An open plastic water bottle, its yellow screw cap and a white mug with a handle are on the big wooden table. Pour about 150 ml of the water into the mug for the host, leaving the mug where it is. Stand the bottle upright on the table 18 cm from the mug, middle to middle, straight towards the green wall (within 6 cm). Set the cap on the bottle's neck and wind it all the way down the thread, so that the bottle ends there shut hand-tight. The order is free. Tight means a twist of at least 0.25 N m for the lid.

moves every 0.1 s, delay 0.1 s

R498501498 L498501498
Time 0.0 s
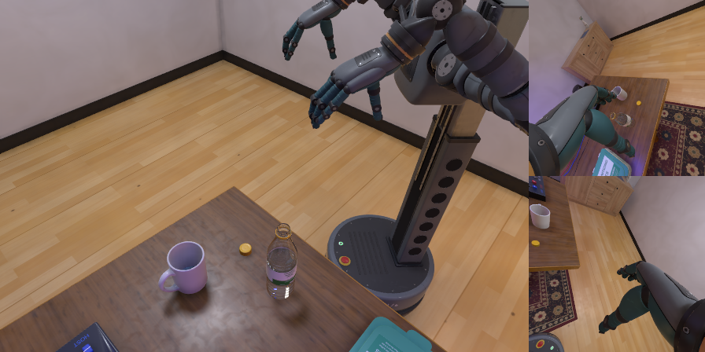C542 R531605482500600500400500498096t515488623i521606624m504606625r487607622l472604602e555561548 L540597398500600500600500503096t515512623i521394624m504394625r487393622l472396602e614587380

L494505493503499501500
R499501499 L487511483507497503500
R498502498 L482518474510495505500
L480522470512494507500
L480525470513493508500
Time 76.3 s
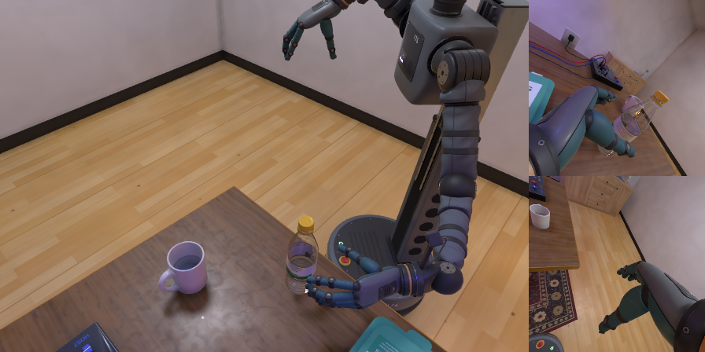C542 R531605482500600500400500498096t515488623i521606624m504606625r487607622l472604602e555561548 L534662361423521560563509578096t515512623i521396625m504394625r487393622l472397603e614656407

hold
hold
hold
hold
hold
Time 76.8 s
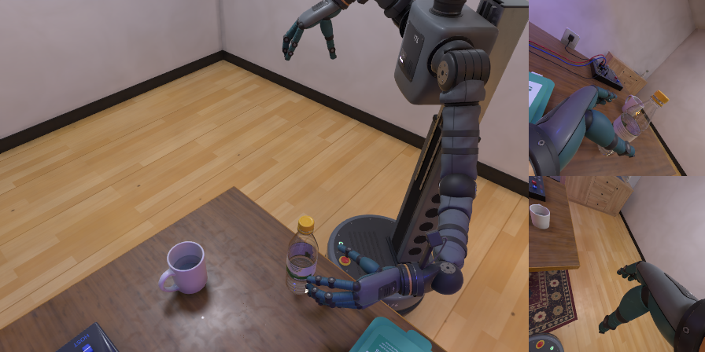C542 R531605482500600500400500498096t515488623i521606624m504606625r487607622l472604602e555561548 L534662361423521560563509578096t515512623i521396625m504394625r487393622l472397603e614656407

hold
hold
hold
hold
hold
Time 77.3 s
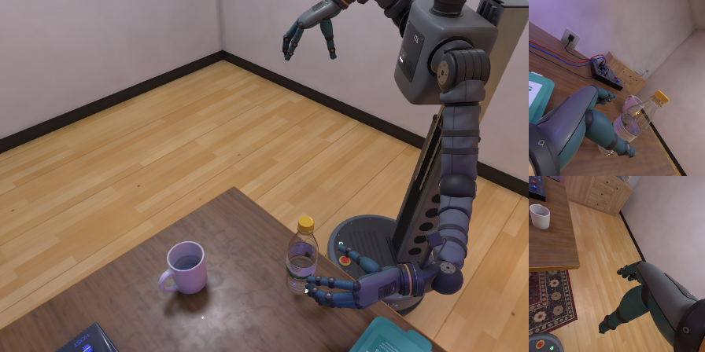C542 R531605482500600500400500498096t515488623i521606624m504606625r487607622l472604602e555561548 L534662361423521560563509578096t515512623i521396625m504394625r487393622l472397603e614656407

hold
hold
hold
hold
hold
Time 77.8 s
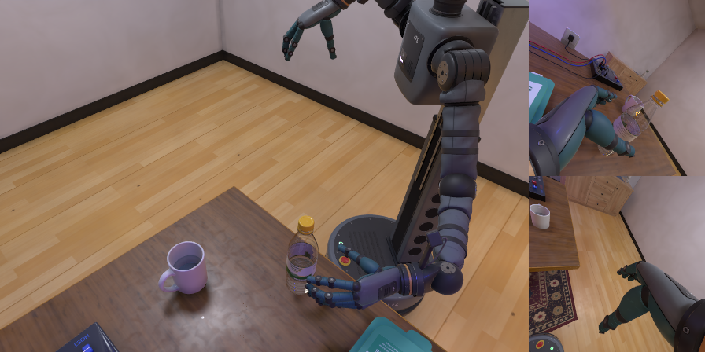C542 R531605482500600500400500498096t515488623i521606624m504606625r487607622l472604602e555561548 L534662361423521560563509578096t515512623i521396625m504394625r487393622l472397603e614656407

hold
hold
hold
hold
hold
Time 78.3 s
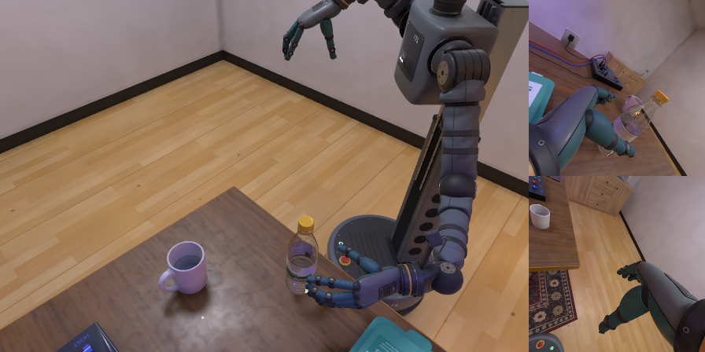C542 R531605482500600500400500498096t515488623i521606624m504606625r487607622l472604602e555561548 L534662361423521560563509578096t515512623i521396625m504394625r487393622l472397603e614656407

hold
hold
hold
hold
hold
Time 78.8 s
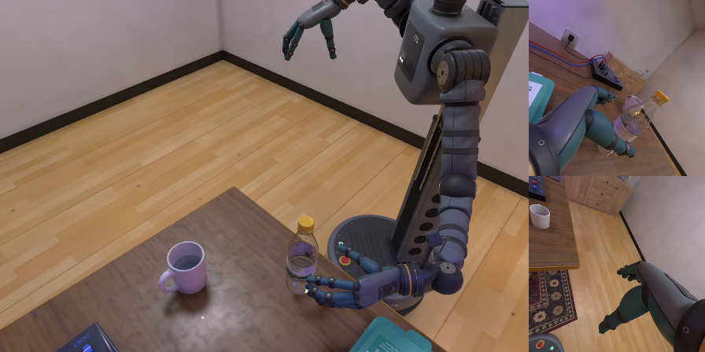C542 R531605482500600500400500498096t515488623i521606624m504606625r487607622l472604602e555561548 L534662361423521560563509578096t515512623i521396625m504394625r487393622l472397603e614656407

hold
hold
hold
hold
hold
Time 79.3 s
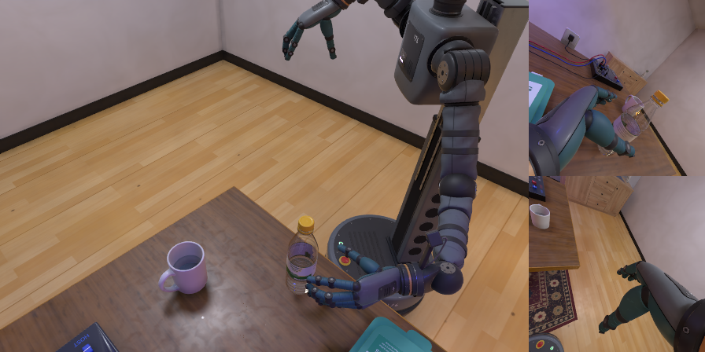C542 R531605482500600500400500498096t515488623i521606624m504606625r487607622l472604602e555561548 L534662361423521560563509578096t515512623i521396625m504394625r487393622l472397603e614656407

hold
hold
hold
hold
hold
